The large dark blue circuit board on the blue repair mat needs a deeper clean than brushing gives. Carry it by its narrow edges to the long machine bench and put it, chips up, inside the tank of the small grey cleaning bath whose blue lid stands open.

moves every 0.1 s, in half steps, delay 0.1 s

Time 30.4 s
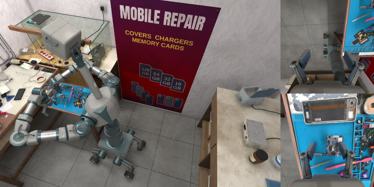C551 R306822497477597507528500596071e385749535 L332775428499600501537500593096e331733348

hold
R504498501
R514504512500504500500
R524510526500508500500
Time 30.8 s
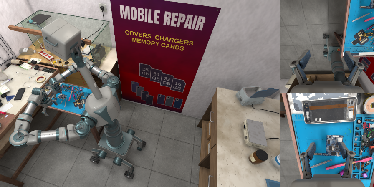C551 R306822497477597507528500596071e385749535 L332775428499600501537500593096e331733348

R524514526499510502500
R518514517499508502500
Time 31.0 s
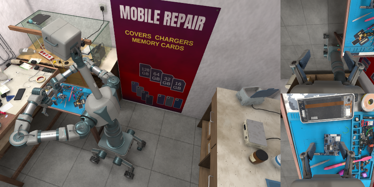C551 R308823500477597507531500595071e387749537 L332775427499600501537500593096e331733348

R511510509500506500500
R505502503
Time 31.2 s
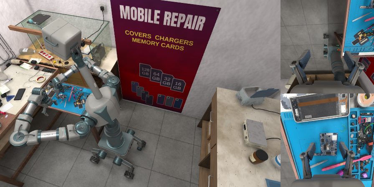C551 R310825502477597508534501594071e388750539 L332775428499600501537500593096e331733348

L503496499
hold
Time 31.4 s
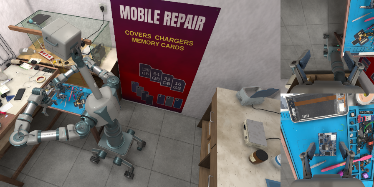C551 R310826503477597508535501594071e388750539 L332775428499600501537500593096e331733348

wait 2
R502500501
R502502501
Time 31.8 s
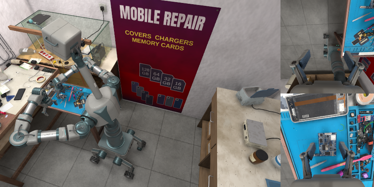C551 R310826503477597508535501594071e388750539 L332775428499600501537500593096e331733348

R503506499
R503506499
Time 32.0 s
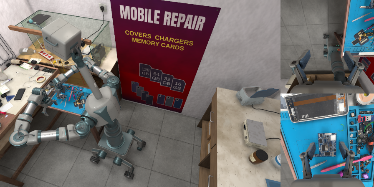C551 R310827503477597508535501594071e388750539 L332775428499600501537500593096e331733348

R502506501
R502506501
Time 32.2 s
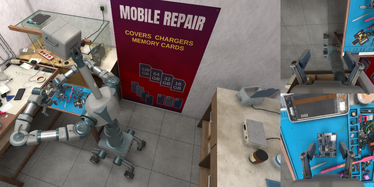C551 R310828503477597508535501594071e388751539 L332775428499600501537500593096e331733348

R503506499
R503506499
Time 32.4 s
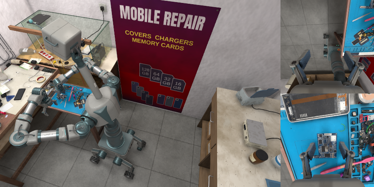C551 R310829503477597508535501594071e388752539 L332775428499600501537500593096e331733348

R503506499
R503496499
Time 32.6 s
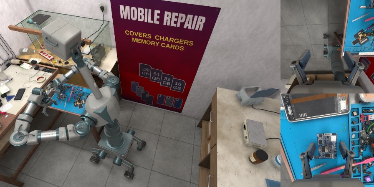C551 R310829503477597508535500594071e388752539 L332775428499600501537500593096e331733348

hold
hold
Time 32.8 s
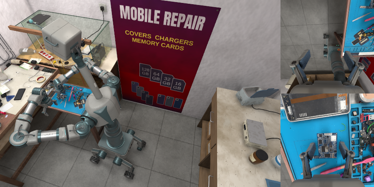C551 R310829503477597508535500594071e388752539 L332775428499600501537500593096e331733348

hold
hold
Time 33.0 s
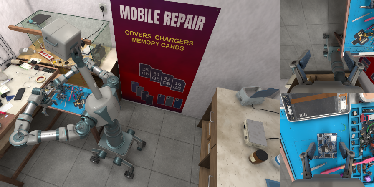C551 R310829503477597508535500594071e388752539 L332775428499600501537500593096e331733348

hold
R502500501502500501484
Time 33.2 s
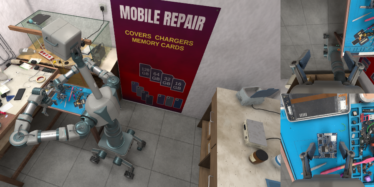C551 R310829503477597508535500594071e388752539 L332775428499600501537500593096e331733348

hold
R502500501500500500500
